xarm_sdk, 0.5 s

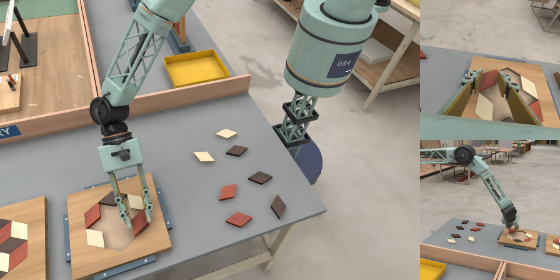R 445 -928 71, 71 2 -70, 1 -100 -1, 46. Base. Camera 892 -891 928, -60 25 -76, 34 94 5
arm.set_servo_cartesian([445.4, -928.0, 71.4, -179.4, -45.4, 0.4])
arm.set_gripper_position(220)
base.move(0.0, 0.0, 0.0)

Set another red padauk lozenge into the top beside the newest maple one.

arm.set_servo_cartesian([445.3, -925.0, 57.8, -179.8, -45.3, 0.4])
arm.set_gripper_position(176)
base.move(-0.1, 0.0, 0.0)
